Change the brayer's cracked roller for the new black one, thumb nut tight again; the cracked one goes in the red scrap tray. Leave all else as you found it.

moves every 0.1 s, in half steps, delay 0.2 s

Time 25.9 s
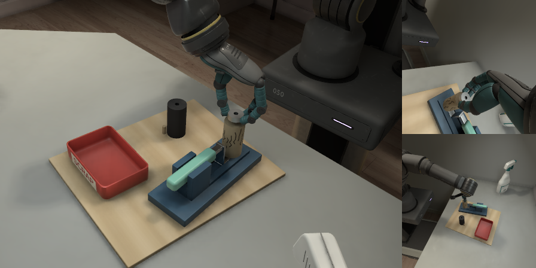C540 R518602378500600500595500468018t513523605i520553605m505554605e548540436

Rt500498500i500503500m500503500
Rt500493500i500508500m500509500
Rt500494500m500508500
Ri500506500m501505500
Rt500499500
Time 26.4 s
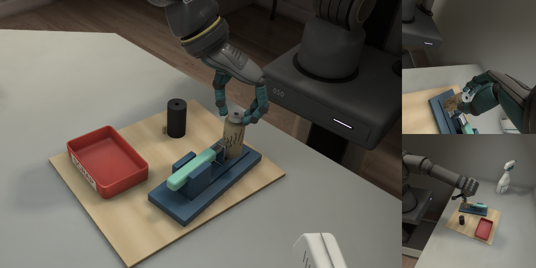C540 R518602378500600500595500470029t513518605i520559605m504560605e548540436

hold
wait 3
R500498500500522500500
R500498500500550500500
R500498500500588500500
R500498500500616500500
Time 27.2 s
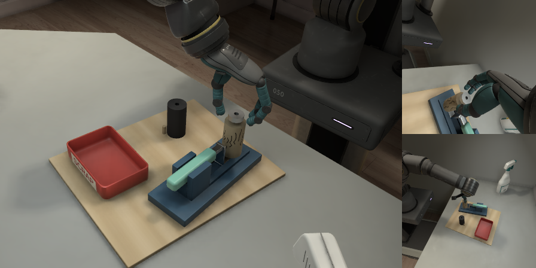C540 R518602378500600500595500468034t513516605i520563605m505563605e548540436

R498498500500636500500
R498500502500646500500
R498500502498648500500
R498500502498646500500
R498498502498630500500
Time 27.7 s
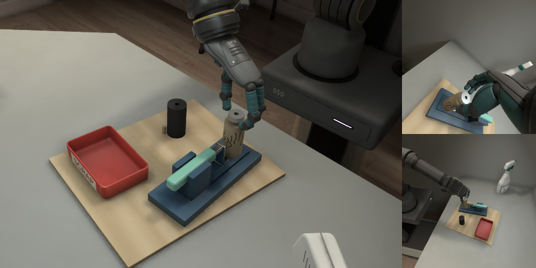C540 R518602378500600501536501407034t513516605i520563605m505563605e564529450

R498498500498614500500
R498498500498600502500
R499496496498592502500
R499496496498588502500
R499498496498588502500
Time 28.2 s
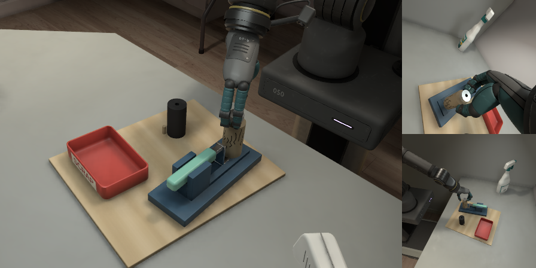C540 R518602379501600502460502408034t513516605i520563605m505563605e573526458

R496498497498596502500
R496496497498612502500
R494496499498628502500
R492496499499640504500
R494496499499648504500
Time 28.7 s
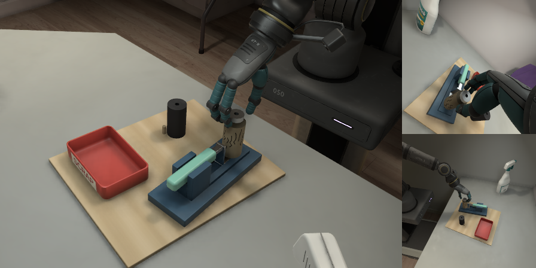C540 R519602378502600501409502458034t513516605i520563605m505563605e573526455

R496498499499650504500
R498498500502644502500t500506500i500497500m500496500
R500500502502622502500t500507500i500491500m500495500
R500500502502592500500i500490501m500494500
R500500502502556500500t500506500i500495500m500494500
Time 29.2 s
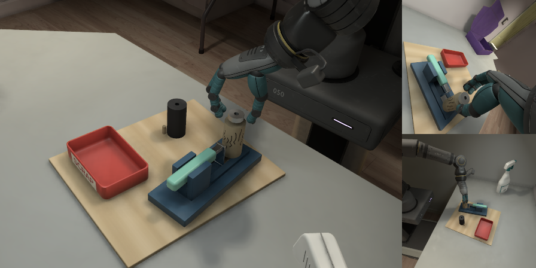C540 R518602378501600499416501554030t513518605i520561605m505561606e565534436

R500500502500520500500i500497500m500494500
R500500502500482500500t501505499i499497499m500498499
R500500502500446500500t502511497i499493498m500497498
R498500500500408500500t502515495i498492497m500495497
R498500500500378500500
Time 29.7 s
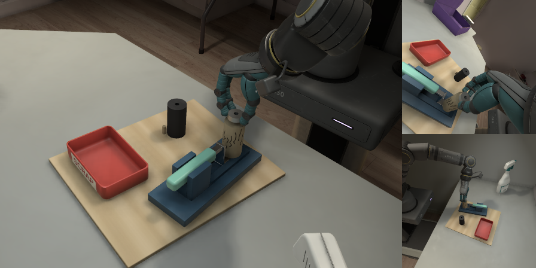C540 R518602378500600499432501573018t513523605i520554606m505554605e564535433

R498498500500360500500t501515495i498491497
R500498502500354500500
R502498502500354500500i499490497
R502500502500360500500
R500498502500376502500
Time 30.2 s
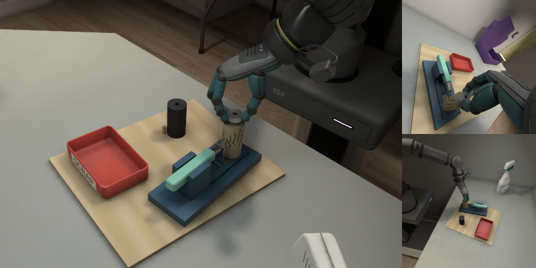C540 R518602378501600500400501496016t513525604i520554605m505554604e572527452

R498498502498394502500
R496498501498406502500
R496498499498410500500t500513495i498491497
R494498499498410502500
R496498497498410502500
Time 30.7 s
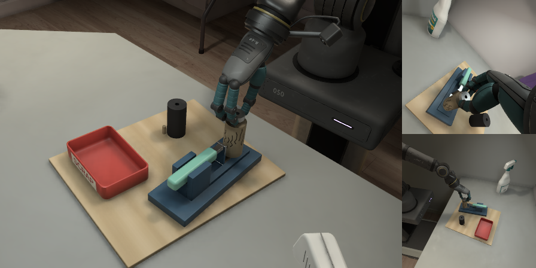C540 R519602378501600501429502430016t513525604i521554605m505554604e575526459

R496498497498400502500
R498498498498382500500
R496498497498364500500
R499498496498354500500
R498498498498350500500t500515495
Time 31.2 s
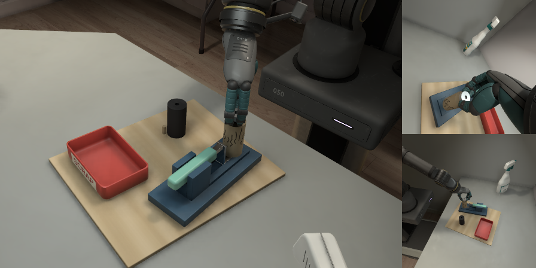C540 R518602378500600502487502401016t513525604i521553605m505554604e570527456

R500498500498350498500
R500498502500360498500
R498500502500382498500
R498500502500414498500t500508498i499495499m500497499
R500500502500450498500t500501500i500499500m500499500
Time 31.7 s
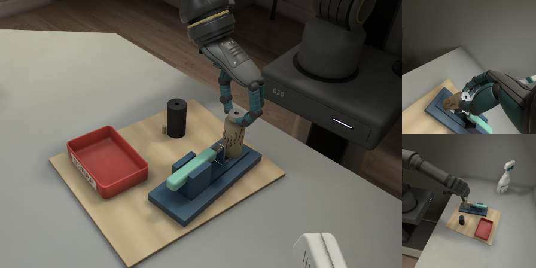C540 R518602377499600500577501436016t513525604i521553605m505554604e553535442

Rt500499500i500501500m500501500
Rt500499500i500501500m500502500
Rt500499500i500502500m500503500
Rt500498500i500503500m500503500
Rt500494500i500507500m500507500
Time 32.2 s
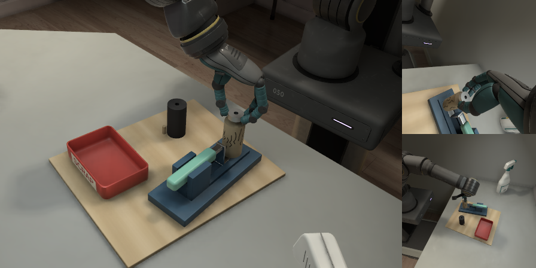C540 R518602378500600500595500470020t513523604i521555605m505555604e547541436

Ri499506500
Rm500504501
hold
Rt500499500
hold
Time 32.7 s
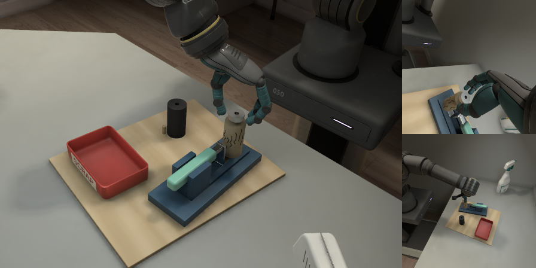C540 R518602378500600500595500470033t513517604i520562605m505563605e547541436

hold
R498500500500522500500
R498500500500550500500
R498498500500588500500
R500498502500616500500
R500498502500636500500
R500498502500646500500
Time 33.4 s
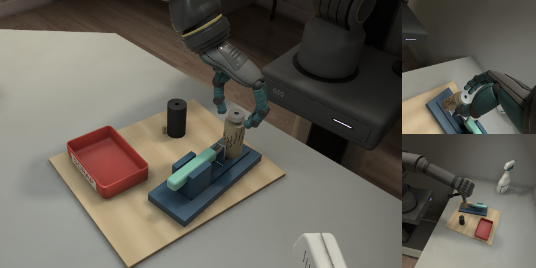C540 R518602377500600501577500436033t513517604i520562605m505563605e553535442

R497500504500648500500
R497500504500646502500
R497500504498630502500
R500498500498614502500
R498496498498600502500
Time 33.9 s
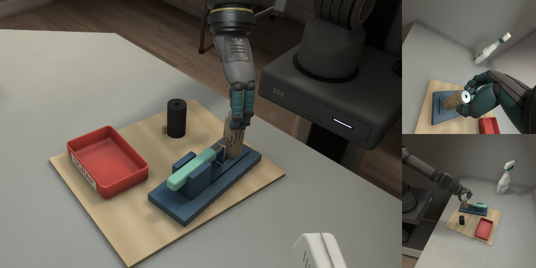C540 R518602378500600502488502401033t513517604i520562605m505563605e570527455

R499496496498592502500
R499496496498588502500
R498498498498588502500
R498498500498596502500
R496496499498612502500
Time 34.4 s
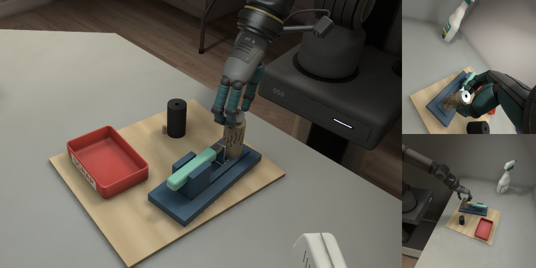C540 R519602378501600502430502429033t513517604i520562605m505563605e575526459

R494496499497628504500
R492496499497640504500
R494496499499646504500
R496498499499650504500
R498500500502644502500t500503501i500496500m500496500
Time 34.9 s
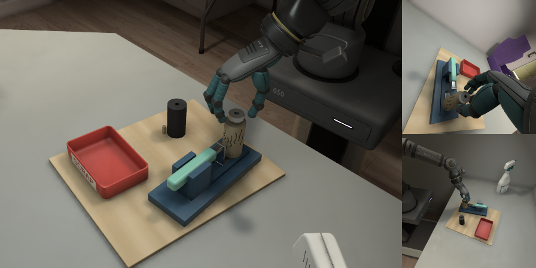C540 R518602378502600500400502496033t513517604i520562605m505563605e572527452

R500500502502622502500t500509501i500495500m500495500
R500500502502594500500t500505500i500495500m500494500
R502500502502556500500t500506500i500495500m500494500
R500500502500520500500t500504500i500495500m500494500
R500500502500482500500t500504499i500498499m500499499
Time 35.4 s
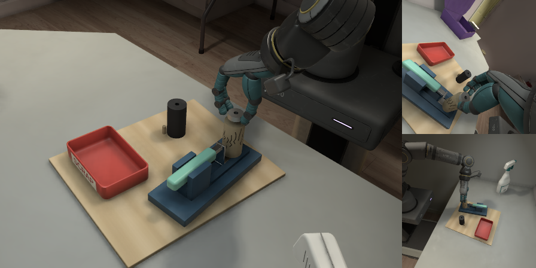C540 R518602378500600500432500574022t513522605i520557605m505557606e564535433

R500500502500446500500t501510497i499497499m500497498
R498500502500408500500t501515495i499495498m500495497
R498498502500378500500t500511497i499496499m500495498
R498498502500360500500t500511497i500494499m500494498
R500498502500354500500t500514496m499493498
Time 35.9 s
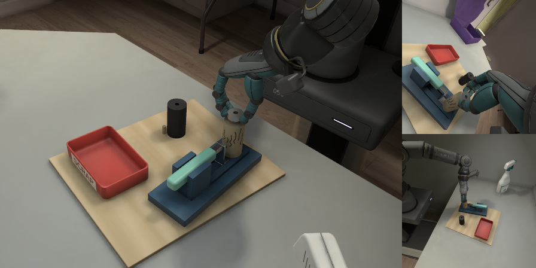C540 R518602378500600500416501554017t514525604i519555605m506555605e565534436

R500498502500354500500t500516495i499493498
R500500502500358500500t500517494m500492497
R500498502500374502500m500492497
R498498502498390502500
R496498501498402502500i499492498
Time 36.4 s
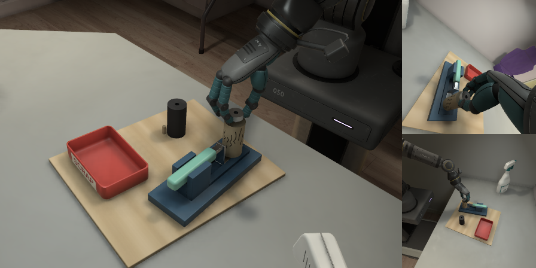C540 R519602378502600501413502451016t514526604i520554605m505555605e574526457

R494498501498408500500
R494498499498410500500
R494498497498410502500
R496498497498398502500
R496498497498380500500
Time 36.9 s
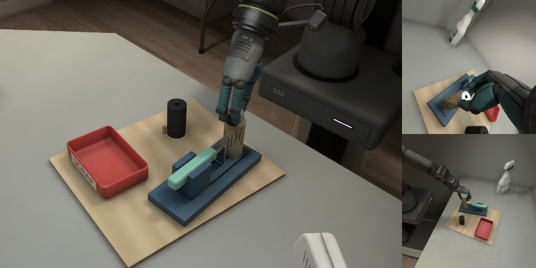C540 R519602378501600502454502411016t514526604i520554605m505554605e574526459

R496498497498364500500t498516495
R496498497496354497500
R498498498496350497500
R498498500498348498500
R500500502500360498500
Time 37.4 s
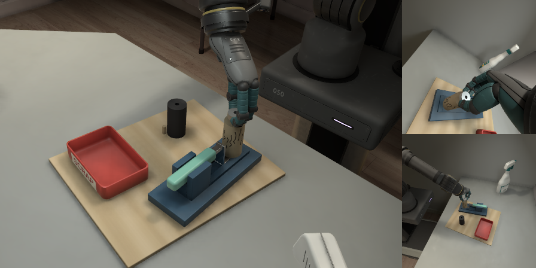C540 R518602378499600501547501412016t513525604i520554605m505554605e560531447

R497500504500384498500
R500500502500418498500t500508498i500497499m500496499
R500498502500454500500t501500500i500501500m500499500
Rt500499500m500501500
Rt500499500i500501500m500502500
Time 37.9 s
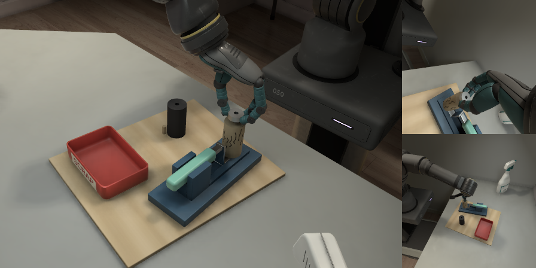C540 R518602378500600500594500467017t513524605i520554605m505555605e548540437

Rt499499500i500502500m500503500
Rt499498500i500503500m500503500
R498500500t499493500i500507500m500506500
hold
hold
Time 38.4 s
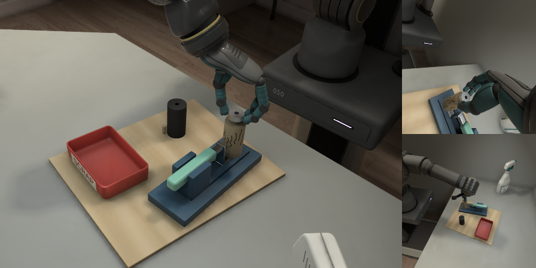C540 R518602378500600500595500470023t513522605i520557605m505558605e548540436

hold
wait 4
R500500502500522500500
R500500500500550500500
R500498502500588500500
R500498502500618500500
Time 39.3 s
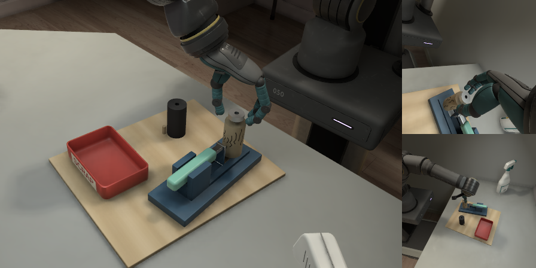C540 R518602378500600500595501468034t512516605i520563605m505563605e548540436

R500498502500636500500
R500498502498644500500
R500498502498648500500
R498500502498646500500
R500500502498632500500
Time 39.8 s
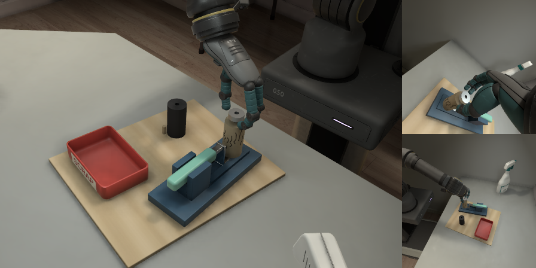C540 R518602378500600501546501411034t512516605i520563605m505563605e560530448

R498498500498612500500
R498496498498598502500
R498496498498592502500
R501498496498592502500
R500498498498592502500
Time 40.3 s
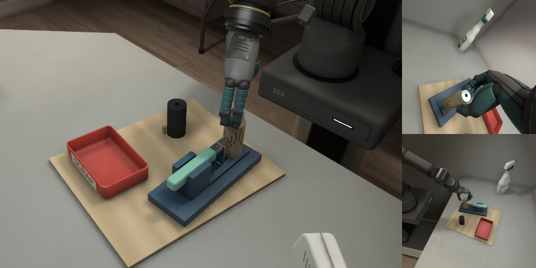C540 R518602379501600502454502411034t512516605i520563605m505563605e574526459

R496498497498598502500
R494496497498614502500
R494496497498630502500
R494496499499642504500
R494496499499648504500
